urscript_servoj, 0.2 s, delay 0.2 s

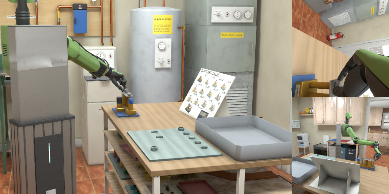R joints 20 58 56 -81 31, 340 -755 951, -57 -26 -78, 38 -93 3, 7, tips 16 31 123, 16 61 124, 7 44 64, -10 42 57. Torso joints 743. Base. Camera -1863 777 1401, 78 -60 -18, -61 -79 0
servoj([0.3557, 1.0062, 0.9732, -1.4120, 0.5424])
rq_move(236)
set_thumb([0.016, 0.031, 0.123])
set_index([0.016, 0.061, 0.124])
set_middle([0.007, 0.044, 0.064])
set_ring([-0.010, 0.042, 0.057])
set_torso([0.743])
set_base([0.000, 0.000, 0.0000])

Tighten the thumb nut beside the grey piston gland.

servoj([0.3566, 1.0080, 0.9718, -1.4215, 0.5480])
rq_move(255)
set_thumb([0.021, 0.068, 0.105])
set_index([0.023, 0.024, 0.103])
set_middle([0.007, 0.045, 0.062])
set_ring([-0.010, 0.043, 0.056])
set_base([0.000, 0.000, 0.0010])
